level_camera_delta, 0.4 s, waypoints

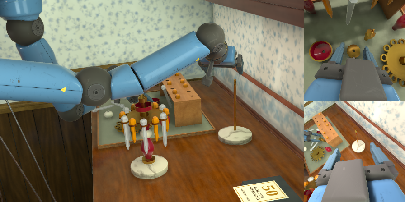R 197 326 1076, 29 61 74, 93 0 -36, 94. L -58 608 1493, 67 70 -26, -36 0 -93, 60. Base. Camera 637, -3 36 93, 100 8 0

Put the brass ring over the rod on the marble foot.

R500500500 L502503500500500500468 B500500500
